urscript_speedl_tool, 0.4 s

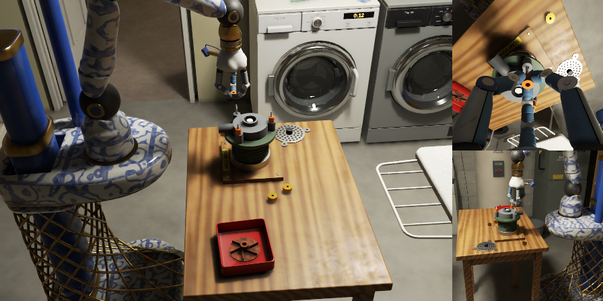R -13 766 1282, 0 100 0, 90 0 45, 10, tips 0 -12 146, 11 6 145, -13 7 146. Base. Camera 1784, -3 61 79, 100 4 0

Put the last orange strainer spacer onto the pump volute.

speedl(in_tool([-0.019, 0.008, -0.004, 0.00, 0.00, 0.00]), a=5)
rq_move(255)
set_thumb([0.000, 0.000, 0.000])
set_index([0.000, 0.000, 0.000])
set_middle([0.000, 0.000, 0.000])
set_base([0.000, 0.000, 0.000])
